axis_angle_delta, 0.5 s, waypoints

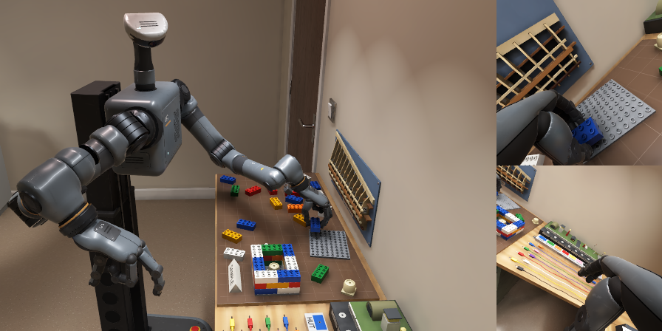R 213 -686 321, 0 0 -100, 100 0 0, 96, tips 17 -13 122, 29 106 123, 6 107 125, -13 40 67. L 618 -14 68, 1 0 -100, -100 3 -1, 28, tips 17 -24 124, 25 -68 125, 6 -69 124, -13 -41 58. Base. Camera 477 -1283 825, -7 91 -40, 100 8 2

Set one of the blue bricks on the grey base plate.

right position: 0.0 0.0 0.0; thumb: 0.0 0.0 0.0; ring: 0.0 0.0 0.0
left position: -0.1 0.2 -0.7; rotation: -0.41 -0.18 0.89 0.5; gripper: 1.3; thumb: 0.1 -0.7 -0.1; index: 0.0 0.4 -0.1; middle: 0.0 0.3 -0.1; ring: 0.0 0.0 0.0
base: 0.0 0.0 0.0
